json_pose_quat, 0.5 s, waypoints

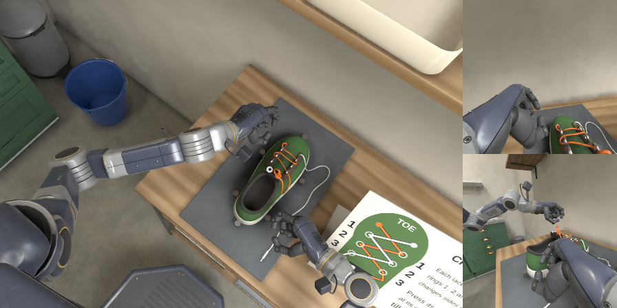R 413 -86 107, -35 66 -66, 71 65 28, 6, tips 17 32 107, 18 62 108, 7 44 74, -10 40 66, -21 39 60. L 613 66 157, 42 -48 -77, -91 -20 -37, 5, tips 18 -33 106, 18 -62 108, 6 -44 74, -10 -40 66, -21 -39 59. Base. Camera 197 -62 1011, 32 18 -93, 62 -78 6
{"right": {"position": [0.413, -0.086, 0.107], "rotation": [0.304, -0.315, -0.856, -0.276], "gripper": 0.006, "thumb": [0.017, 0.032, 0.107], "index": [0.018, 0.062, 0.108], "middle": [0.007, 0.044, 0.074], "ring": [-0.010, 0.040, 0.066], "little": [-0.021, 0.039, 0.060]}, "left": {"position": [0.613, 0.066, 0.157], "rotation": [0.042, 0.697, -0.632, 0.337], "gripper": 0.005, "thumb": [0.018, -0.033, 0.106], "index": [0.018, -0.062, 0.108], "middle": [0.006, -0.044, 0.074], "ring": [-0.010, -0.040, 0.066], "little": [-0.021, -0.039, 0.059]}, "base": [0.000, 0.000, 0.000]}

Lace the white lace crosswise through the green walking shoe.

{"right": {"position": [0.398, -0.102, 0.064], "rotation": [0.218, -0.125, -0.962, -0.110], "little": [-0.021, 0.039, 0.059]}, "left": {"position": [0.614, 0.061, 0.142], "gripper": 0.006, "index": [0.017, -0.062, 0.108], "ring": [-0.010, -0.040, 0.065]}}
